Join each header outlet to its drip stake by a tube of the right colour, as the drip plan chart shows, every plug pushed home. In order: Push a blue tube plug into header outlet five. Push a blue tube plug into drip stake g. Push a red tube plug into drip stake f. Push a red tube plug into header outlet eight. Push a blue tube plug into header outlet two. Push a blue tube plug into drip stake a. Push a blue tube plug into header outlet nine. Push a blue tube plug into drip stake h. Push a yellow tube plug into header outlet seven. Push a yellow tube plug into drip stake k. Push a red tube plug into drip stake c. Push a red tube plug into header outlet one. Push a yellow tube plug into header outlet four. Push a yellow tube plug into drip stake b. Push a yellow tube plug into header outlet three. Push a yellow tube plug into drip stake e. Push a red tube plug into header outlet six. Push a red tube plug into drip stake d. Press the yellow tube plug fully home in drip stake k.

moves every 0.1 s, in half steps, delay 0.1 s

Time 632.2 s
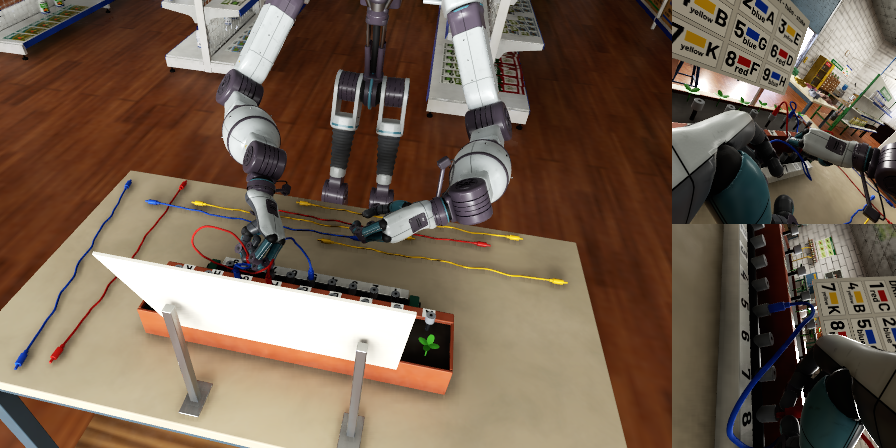C542 R457698438451572451558485420000t520541632i528566635m509556579e432669592 L519677458424543548553500585012t524465634i526419635m509446593e617670557

R496506496513500495500
R497506494514500494500
R497506494515502493500
R497506494515502493500
R497506494517500494500
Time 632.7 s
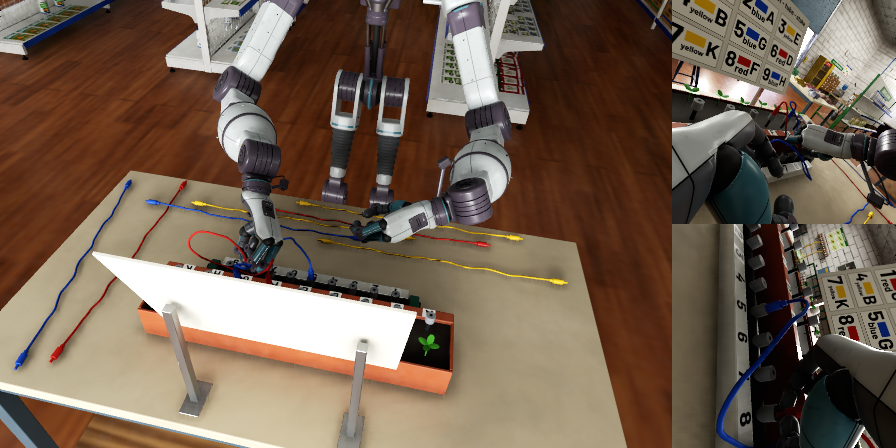C542 R456699438455580461556492418000t520541632i528566635m509556579e431665587 L519677458424543548553500585012t524465634i526419635m509446593e617670557

R497506494517500494500
R497504494514500494500
R497504494511500494500
R497504497507500496500
hold
